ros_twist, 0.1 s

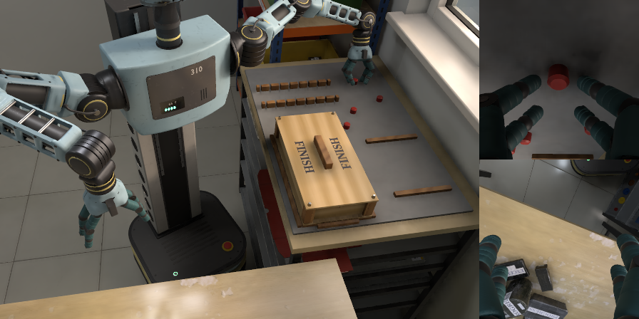R 363 -303 207, 0 0 -100, 0 100 0, 112, tips 19 -66 131, 19 66 131, -19 66 131, -19 -66 131. L 82 735 36, 32 -14 -94, 39 92 0, 35, tips 18 25 131, 19 -26 131, -19 -25 131, -19 25 131. Base. Camera 956 -367 980, -58 38 -72, 53 85 2

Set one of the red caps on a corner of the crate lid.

right_twist: {linear: {x: 0.000, y: 0.000, z: 0.000}, angular: {x: 0.00, y: 0.00, z: 0.00}}
right_gripper: {position: 0.112}
right_thumb: {thumb_x: 0.000, thumb_y: 0.000, thumb_z: 0.000}
right_index: {index_x: 0.000, index_y: 0.000, index_z: 0.000}
right_middle: {middle_x: 0.000, middle_y: 0.000, middle_z: 0.000}
right_ring: {ring_x: 0.000, ring_y: 0.000, ring_z: 0.000}
left_twist: {linear: {x: 0.001, y: -0.001, z: -0.008}, angular: {x: 0.00, y: 0.00, z: 0.00}}
left_gripper: {position: 0.028}
left_thumb: {thumb_x: 0.000, thumb_y: -0.050, thumb_z: 0.000}
left_index: {index_x: 0.000, index_y: 0.069, index_z: -0.011}
left_middle: {middle_x: 0.000, middle_y: 0.051, middle_z: 0.001}
left_ring: {ring_x: 0.000, ring_y: -0.051, ring_z: 0.001}
cmd_vel: {linear: {x: 0.000, y: 0.000}, angular: {z: 0.00}}
